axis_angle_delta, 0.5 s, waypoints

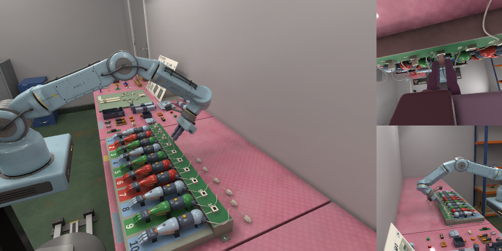R 602 -51 57, -66 -2 -75, 3 -100 -1, 11. Base. Camera 360 -822 492, 33 84 -44, 92 -38 -3

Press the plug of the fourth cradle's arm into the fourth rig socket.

position: -2.0 -0.1 -0.3; rotation: -0.23 -0.78 -0.58 0.9; gripper: 0.0
